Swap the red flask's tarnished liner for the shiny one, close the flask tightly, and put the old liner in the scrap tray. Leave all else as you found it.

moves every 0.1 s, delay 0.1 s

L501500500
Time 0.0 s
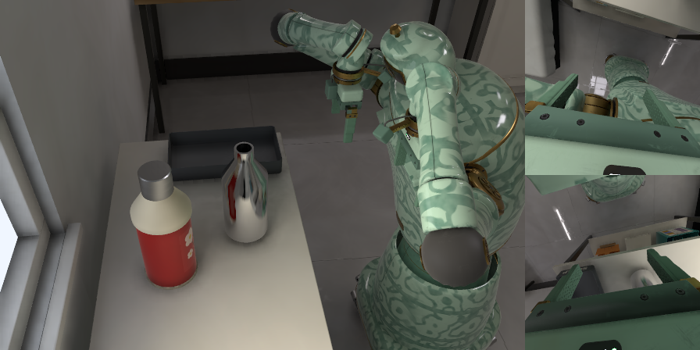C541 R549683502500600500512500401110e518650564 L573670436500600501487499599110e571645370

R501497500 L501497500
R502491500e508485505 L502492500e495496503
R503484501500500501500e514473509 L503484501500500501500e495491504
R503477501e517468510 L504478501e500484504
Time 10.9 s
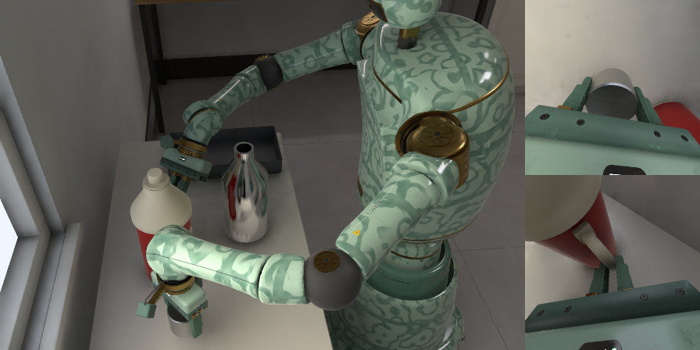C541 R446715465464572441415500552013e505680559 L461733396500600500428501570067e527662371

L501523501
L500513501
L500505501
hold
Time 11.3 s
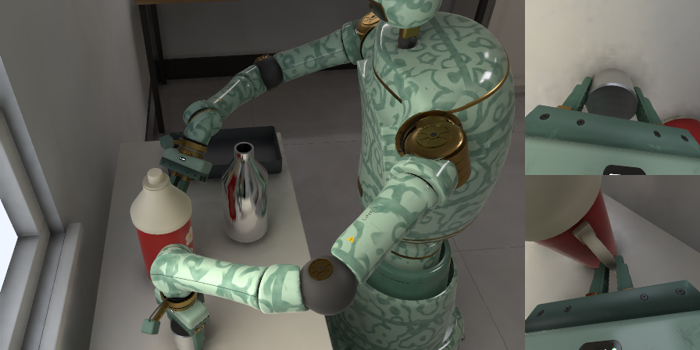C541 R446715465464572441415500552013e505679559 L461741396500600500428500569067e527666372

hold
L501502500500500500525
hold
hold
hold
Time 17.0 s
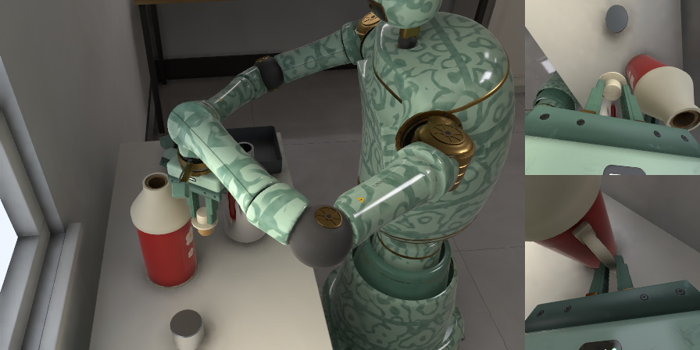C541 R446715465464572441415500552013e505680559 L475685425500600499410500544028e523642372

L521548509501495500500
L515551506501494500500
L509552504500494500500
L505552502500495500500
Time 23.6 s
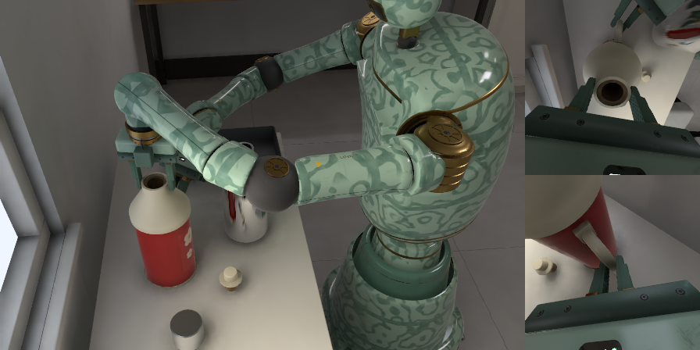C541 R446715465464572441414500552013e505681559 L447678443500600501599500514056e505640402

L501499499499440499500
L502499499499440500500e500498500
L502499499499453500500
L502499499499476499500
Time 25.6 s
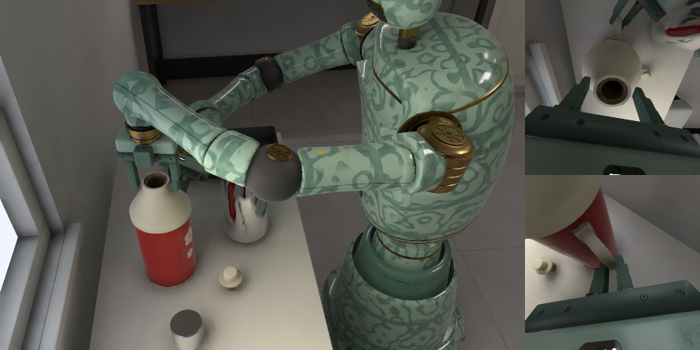C541 R446715465464572440414500552013e505681559 L447677442501600500596499472072e506633402

L500499500500559500500
L500499500500559499500
L501499500500559499500
L501499499501559499500
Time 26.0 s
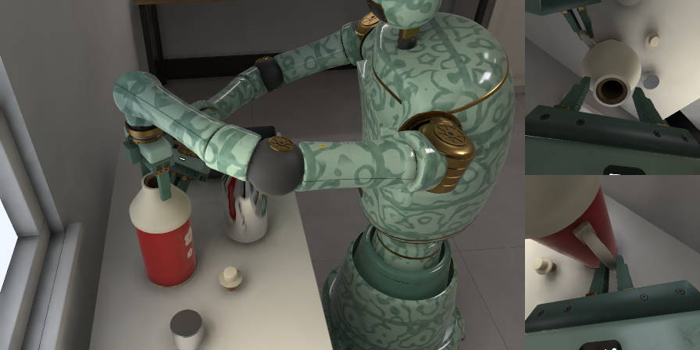C541 R446715465464572440414500552013e505681559 L447677442501600500542499409072e507630402

L501500499501559499500
L500499500501559500500
L501499501501560500500e501498499
L501499500501560500500
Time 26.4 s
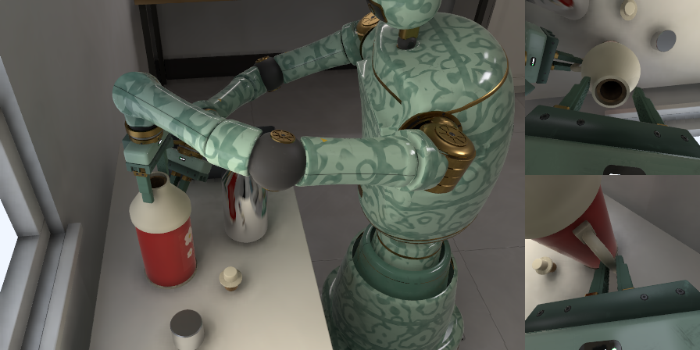C541 R446715465464572441414500552013e505681559 L447677442500600500449500414072e507628402

L501500500500559499500
L501500500500559499500
L500499500501559500500
L501499499501546500500
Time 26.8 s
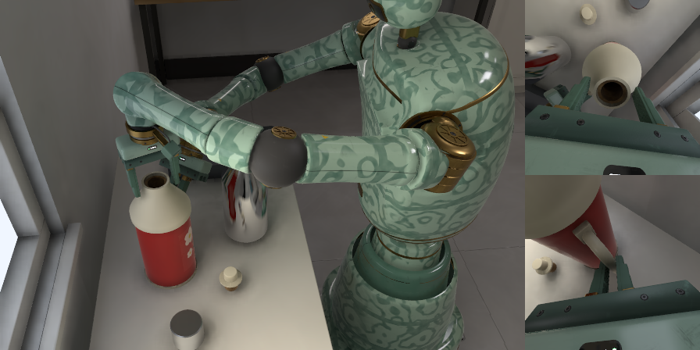C541 R446715465464572440414500552013e505680559 L447677443500600500404500472072e508626402

L501499500500524500500
hold
hold
hold
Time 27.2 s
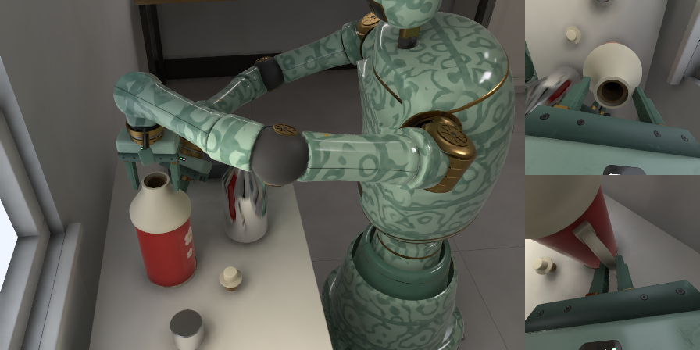C541 R446715465464572441414500552013e505680559 L447677443500600500400500504072e508626402

L501499499500499500460
L501499500500500500460
L501499500500500500460
L501499500500500500490
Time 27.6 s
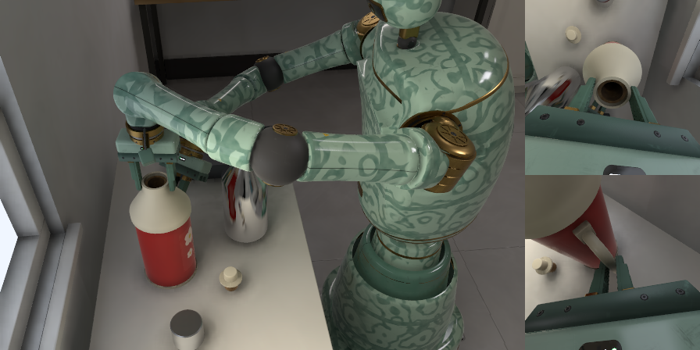C541 R446715465464572441414500552013e505681559 L447677442500600500400500503056e508626402

L501499500500487500490
L501499500500464500490
L501499500500447500500
L501499500499442501500
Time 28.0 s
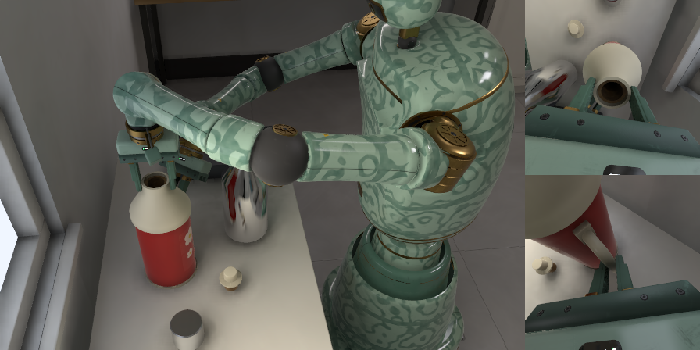C541 R446715465464572441414500552013e505680559 L447677442500600500405500470056e508626402

L500499500499441501500
L500499499499441501500
L500499499498441501500e499508499
L500499499498441501500
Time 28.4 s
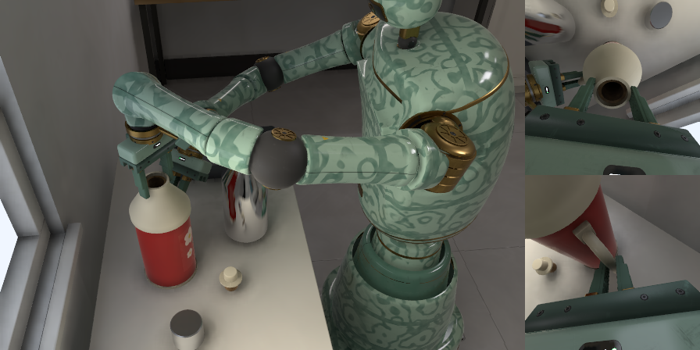C541 R446715465464572441415500552013e505680559 L448677443501600501469501405056e507629402

L500499499498441501500
L500499499498441501500
L500499499497441501500
L500499498497441500500
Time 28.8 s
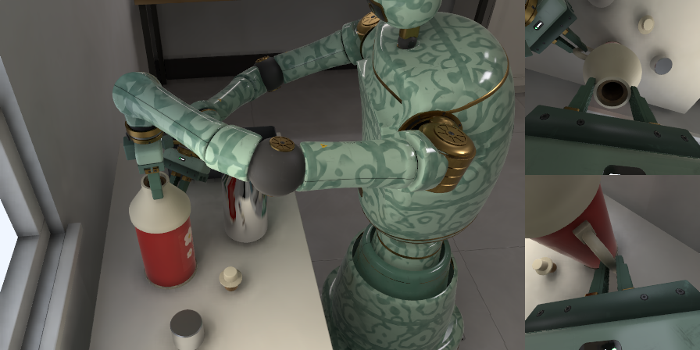C541 R446715465464572441415500552013e505680559 L447677443501600502543502410056e507632401

L500499498497441500500
L500499498497441500500
L501499498497441500500
L501499498498441499500
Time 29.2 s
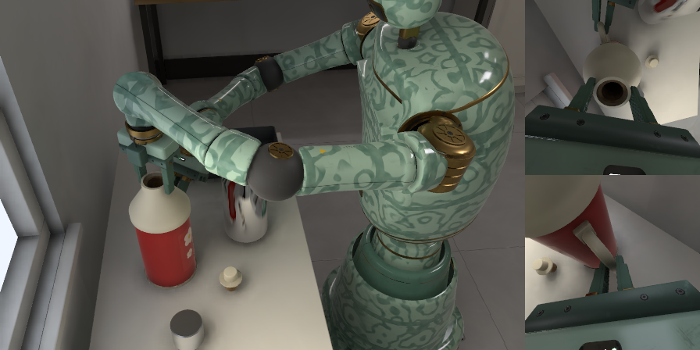C541 R446715465464572441415500552013e505680559 L447677443500600502596501472056e506634401

L501498498498441499500
L501498498499440499500
L501498499499440500500
L502498499499441500500e498510502
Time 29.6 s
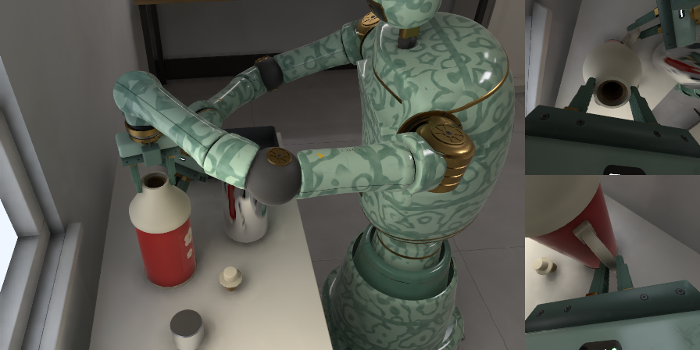C541 R446715465464572441414500552013e505680559 L447677443500600501583499555056e506637402

L502498499499454500500
L501499499499477500500
hold
L501499500499499500500
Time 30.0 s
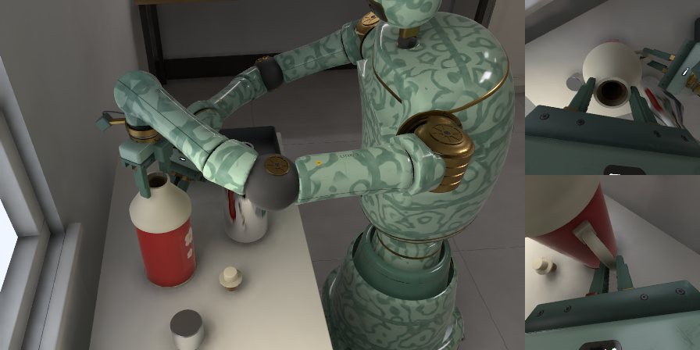C541 R446715465464572440414500551013e505680559 L447677442500600501545499590056e505639402

hold
hold
L501499499499501500516
hold
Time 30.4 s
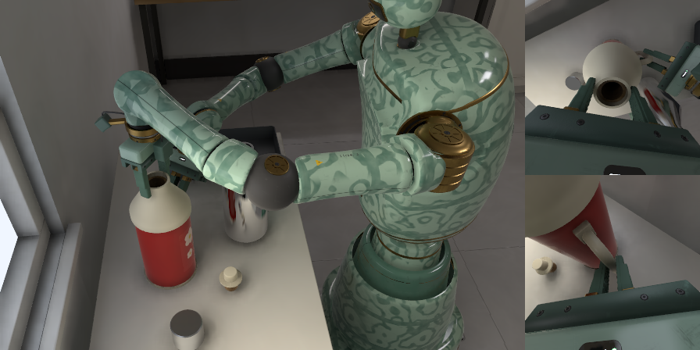C541 R446715465464572440414500552013e505681559 L447677442500600501544499590072e505639402

hold
hold
L501499501500513500500
L501499500500536499500
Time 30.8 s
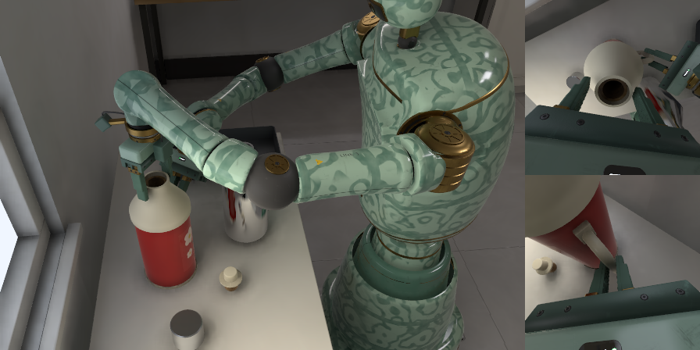C541 R446715465464572440414500552013e505680559 L447677442500600500546500589072e505639402

L501499500500553499500
L501499500501558499500
L501499500501559499500
L501499500501559500500
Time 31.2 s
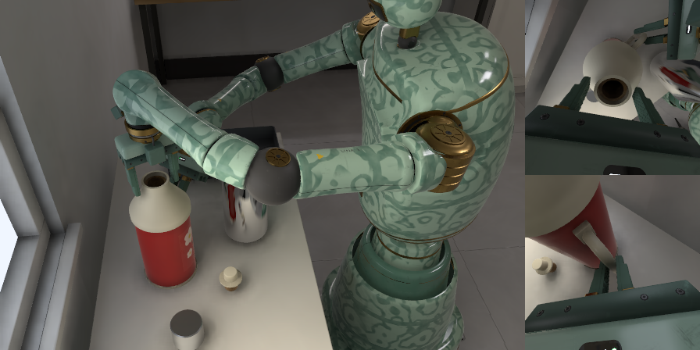C541 R446715465464572441414500552013e505680559 L447677442501600500597499525072e506635402

L501499500500559500500
L501499499500559500500
L501499500500559499500
L501499500501559499500
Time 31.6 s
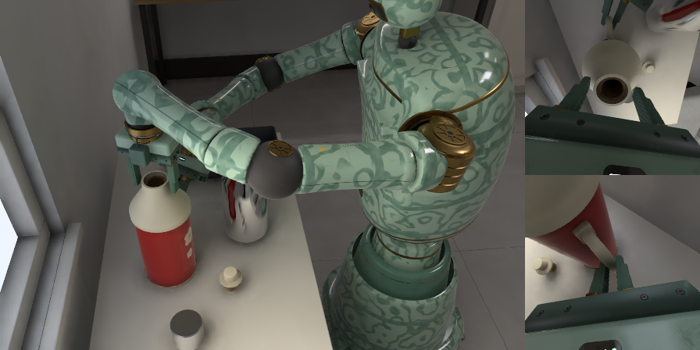C541 R446715465464572441414500552013e505680559 L447677442501600500582499443072e507631402

L501499500501560499500
L500499500501560500500
L500499500500559500500
L501500500500559500500
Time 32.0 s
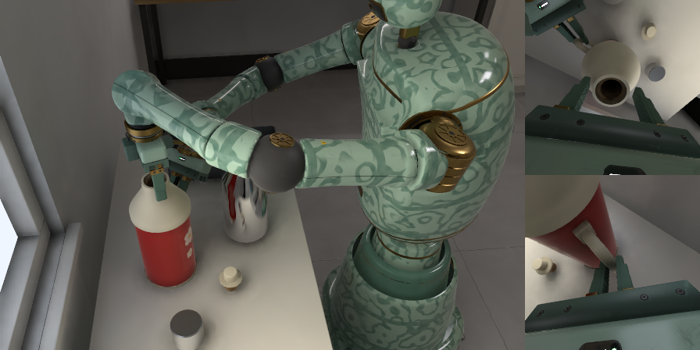C541 R446715465464572441415500552013e505680559 L447677442501600500521500402072e507629402

L501499500501559499500e502497499
L501499500501559499500
L501499500501559500500
L501499500500559500500
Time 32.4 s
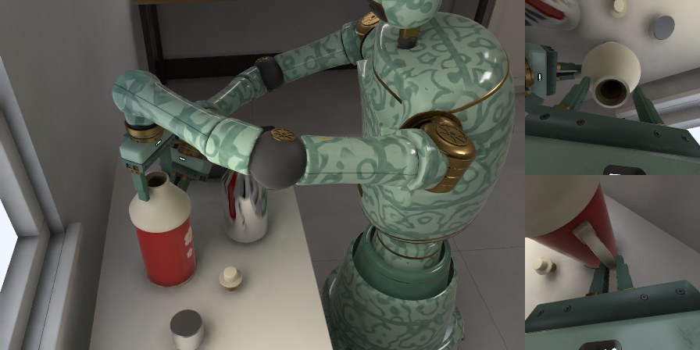C541 R446715465464572441414500552013e505681559 L447677442500600500440500420072e508627402

L501499499500559499500
L500499500501559499500
L501500500501546499500
L501499500500524500500
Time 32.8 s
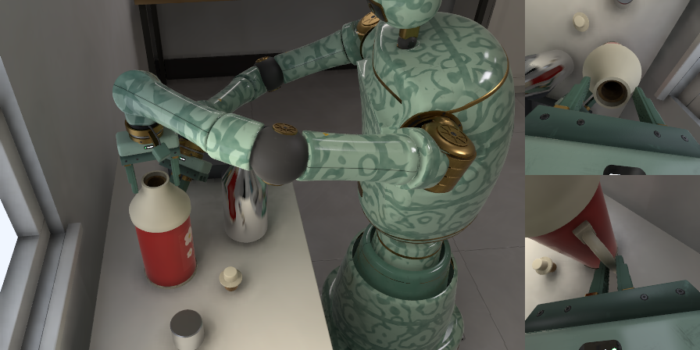C541 R446715465464572441414500552013e505681559 L447677442500600500400500491072e508625403

hold
hold
hold
L501500500500500500460
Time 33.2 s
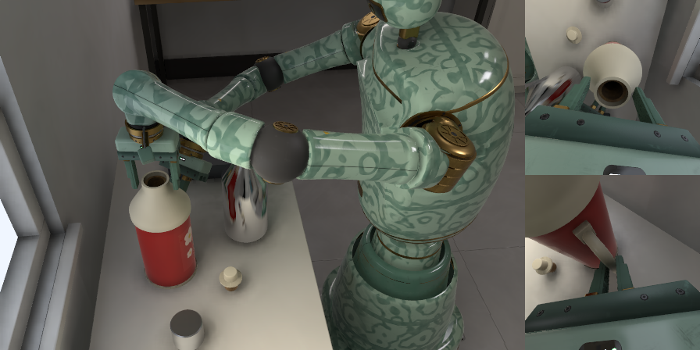C541 R446715465464572441414500552013e505681559 L447677442500600500400500503072e508625403

L501500500500500500460
L501499500500500500460
L501499500500500500490
L501499500500487500490
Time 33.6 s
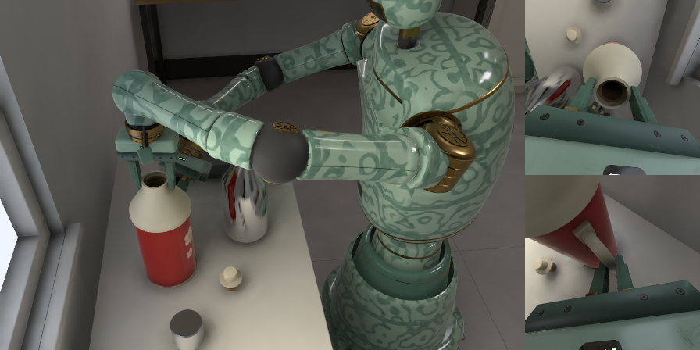C541 R446715465464572441414500552013e505681559 L447677442500600500400500503056e508625403

L501499500500465501490
L501499500500448501500
L501499500499443501500
L500499500499442501500e498506500
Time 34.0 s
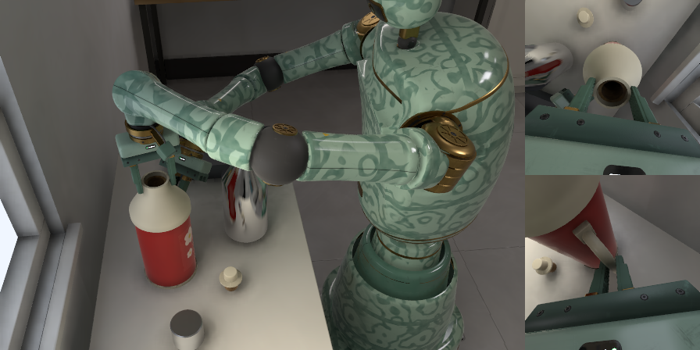C541 R446715465464572441415500552013e505681559 L447677442501600500418501443056e508626403

L500499500499442501500
L500499499498442501500
L500499499498442501500
L500498499497442501500
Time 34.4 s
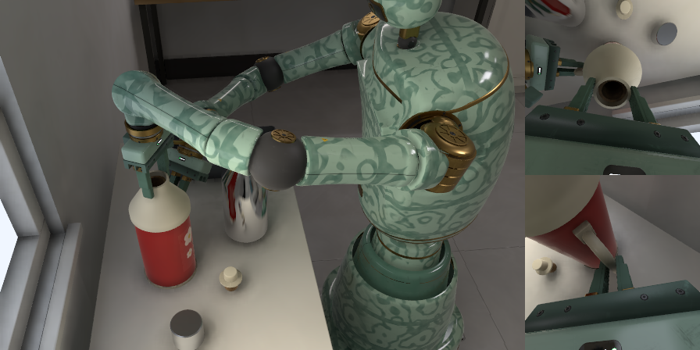C541 R446715465464572441415500552013e505680559 L448676443501600502488502401056e507629402

L500498499497442501500
L500498498497442501500
L500498498497442501500e498507501
L500498498497442500500
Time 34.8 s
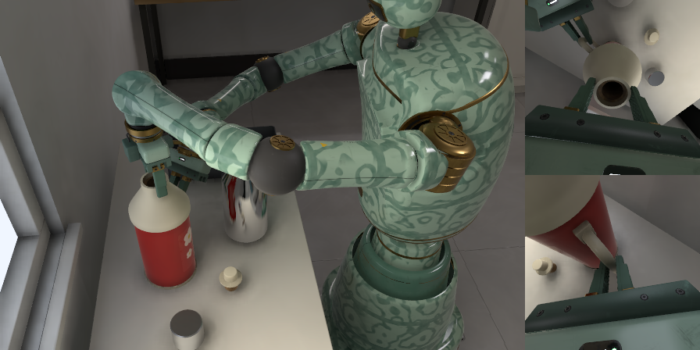C541 R446715465464572441415500552013e505680559 L447676443500600502573501432056e507631401

L500498498497441500500
L501498498497441499500
L501498498498442499500
L501498498498442499500
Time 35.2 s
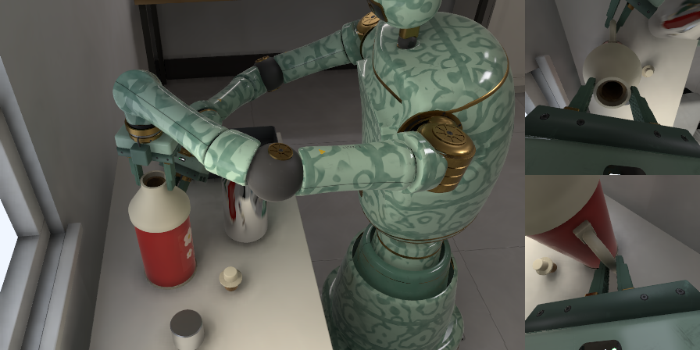C541 R446715465464572441414500552013e505680558 L447676443500600502600500509056e506634401

L502498499498442499500
L502498499499442499500
L502498499499442500500
L502496499499452500500
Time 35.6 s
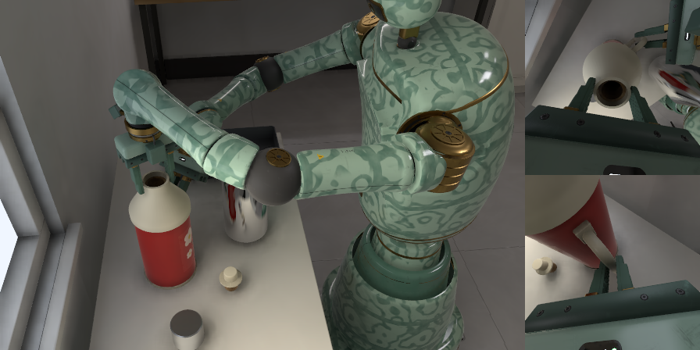C541 R446715465464572440414500551013e505680559 L447676442500600501560499580056e506637402

L502493499499471499500
L502493500499487499500
L501495500
L500497500500499500500
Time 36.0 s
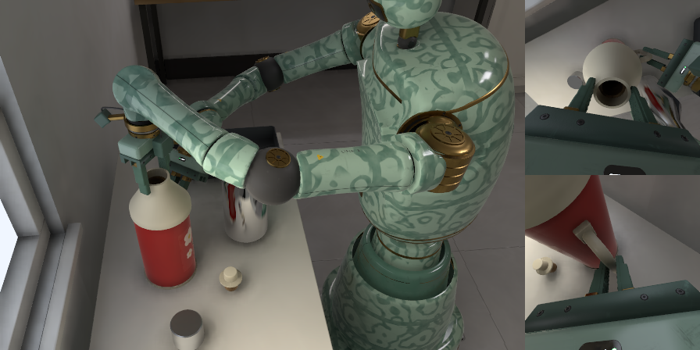C541 R446715465464572440414500552013e505681559 L447674442501600500545499590056e506636403

hold
hold
L501482500
L501465500
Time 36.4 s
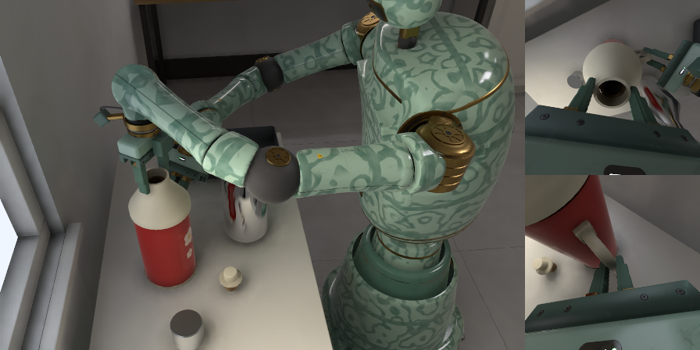C541 R446715465464572440414500552013e505681559 L447672442501600501544499590056e506634403

L501455501
L502456500
L507456495
L515457489
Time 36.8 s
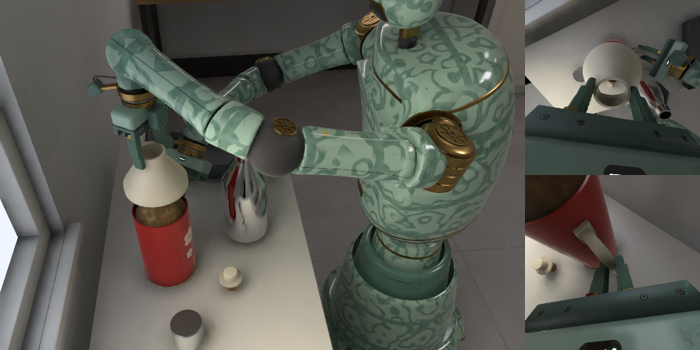C541 R446715465464572440414500552013e505681559 L448654442501600501545499589056e508622407

L527462481500499500500
L538469475
L544475470
L545479469e532486457
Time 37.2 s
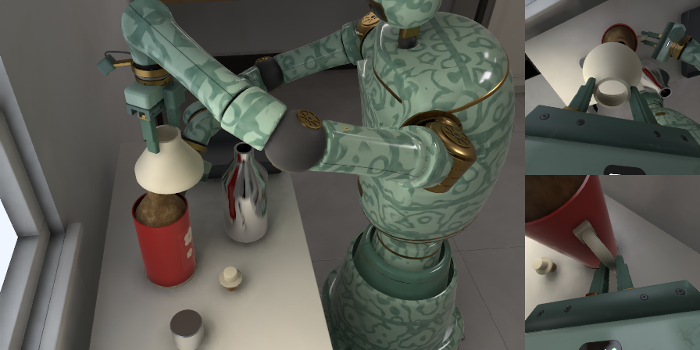C541 R446715465464572440414500552013e505680559 L462640432500600501544500590056e516614393

L542483472e533486463
L536486477
L522492486
hold
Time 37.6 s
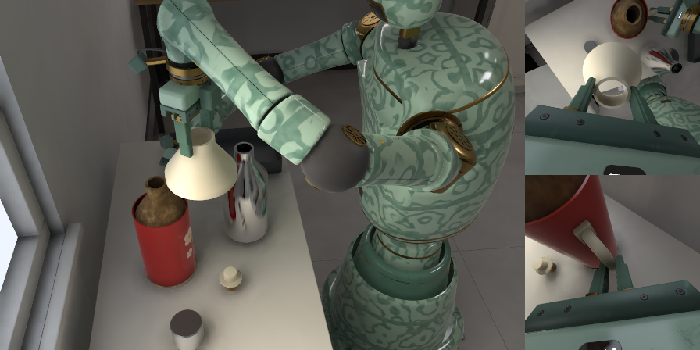C541 R446715465464572441415500552013e505681559 L475634422500600501544499590056e527610381

hold
hold
R501499500500500500540
R501499500500500500540
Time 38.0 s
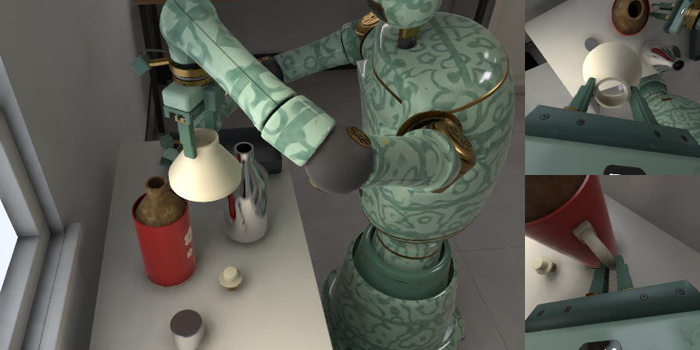C541 R446715465464572440414500552015e505681559 L475634422501600500544499590056e527610381

R501499500500500500540 L501499500
R500499500500500500532
hold
hold
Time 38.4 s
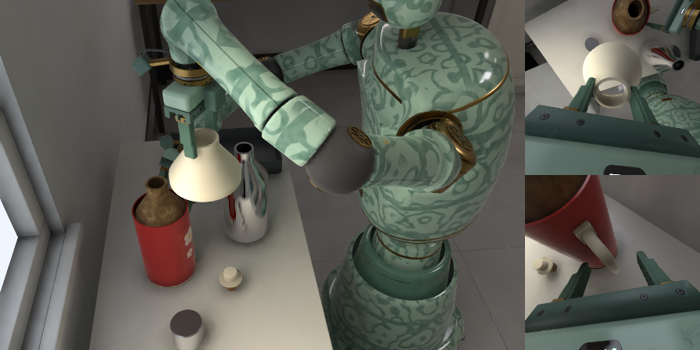C541 R446715465464572440414501552078e505680559 L476634422500600500544499590056e527610381

R502498502
R507487511
R512474519
R513459513500499501500
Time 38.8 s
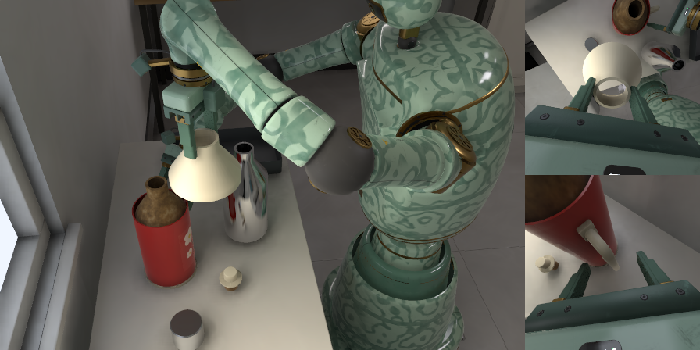C541 R448710469464572440414500552078e506679564 L475634422501600501544499590056e527610381

R512451500499499501500
R508448484498499501500
R505449474498499501500
R502450469499498501500
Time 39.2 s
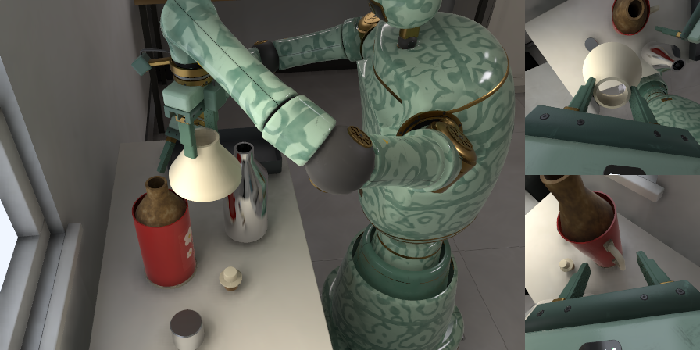C541 R451690465464570438414500551078e501669562 L476634422500600500544499590056e527610381

R501452467499499501500
R501457469498499501500
R501463473498499501500
R501477484
